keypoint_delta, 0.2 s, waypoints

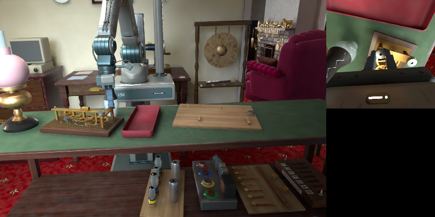R -219 302 935, 0 100 0, 18 0 -98, 23. Base. Camera 398, -1 33 94, 100 3 0

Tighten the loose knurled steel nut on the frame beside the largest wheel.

R501500499512499477484499524
